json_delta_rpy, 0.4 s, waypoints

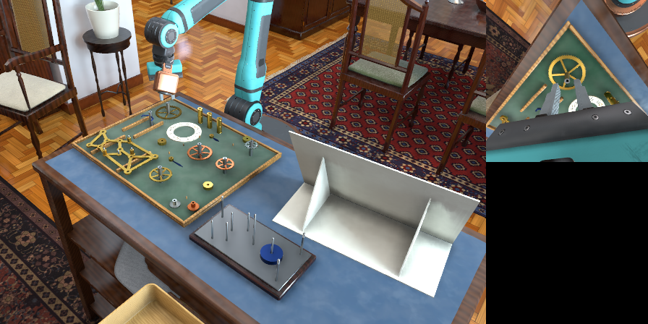R 499 -32 81, 0 1 -100, -77 64 0, 28. Base. Camera 1453 914 820, -66 -43 -61, -57 82 3

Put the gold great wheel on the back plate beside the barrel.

{"arm": {"position": {"x": -0.7, "y": -0.5, "z": -28.8}, "rotation": {"roll": -0.4, "pitch": 0.3, "yaw": -0.5}}}
